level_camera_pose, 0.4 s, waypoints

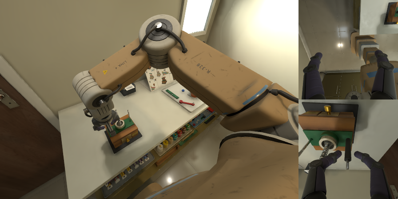R -204 445 306, -22 92 31, -82 0 -57, 30, tips 0 -24 146, 0 22 146. L -416 155 -17, 0 100 0, 81 0 58, 126, tips 0 75 146, 0 -74 147. Base. Head -36 42. Camera 592, 0 67 74, 100 0 0
R449611327478592531418500443030t500500500i500500500 L396539246500600500581500558126t500500500i500500500 B500500500 E500500

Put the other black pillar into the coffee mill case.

R455609322478592532417500444030t500500501i500501499
